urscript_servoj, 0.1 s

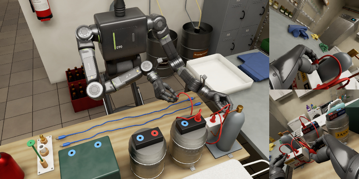R joints 53 7 -77 108 -9 -85 140, 471 139 238, 49 72 -50, 83 -56 0, 11, tips 14 32 124, 24 58 126, 6 58 125, -10 43 56, -22 42 51. L joints 13 23 -8 96 -34 -42 139, 606 374 180, 96 -19 -22, -20 -98 -1, 11, tips 14 -32 124, 24 -58 125, 6 -58 125, -10 -43 56, -22 -42 51. Torso joints 307. Base. Camera 1150 -304 1002, -71 23 -67, 34 94 -3
servoj([0.9291, 0.1160, -1.3489, 1.8907, -0.1648, -1.4908, 2.4473]) # right
rq_move(226) # right
set_thumb([0.014, 0.032, 0.124]) # right
set_index([0.024, 0.058, 0.126]) # right
set_middle([0.006, 0.058, 0.125]) # right
set_ring([-0.010, 0.043, 0.056]) # right
set_little([-0.022, 0.042, 0.051]) # right
servoj([0.2341, 0.4070, -0.1360, 1.6676, -0.5926, -0.7390, 2.4321]) # left
rq_move(226) # left
set_thumb([0.014, -0.032, 0.124]) # left
set_index([0.024, -0.058, 0.125]) # left
set_middle([0.006, -0.058, 0.125]) # left
set_ring([-0.010, -0.043, 0.056]) # left
set_little([-0.022, -0.042, 0.051]) # left
set_torso([0.307])
set_base([0.000, 0.000, 0.0000])

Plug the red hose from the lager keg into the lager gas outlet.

servoj([0.9293, 0.1156, -1.3488, 1.8894, -0.1649, -1.4895, 2.4474]) # right
rq_move(255) # right
set_thumb([0.015, 0.049, 0.119]) # right
set_index([0.022, 0.049, 0.122]) # right
set_middle([0.006, 0.051, 0.122]) # right
set_little([-0.021, 0.042, 0.051]) # right
servoj([0.2263, 0.3897, -0.1303, 1.6438, -0.6224, -0.7145, 2.4500]) # left
rq_move(255) # left
set_thumb([0.018, -0.065, 0.109]) # left
set_index([0.021, -0.041, 0.118]) # left
set_middle([0.005, -0.042, 0.117]) # left
set_ring([-0.010, -0.042, 0.056]) # left
set_little([-0.021, -0.041, 0.051]) # left
set_base([0.000, 0.000, 0.0002])
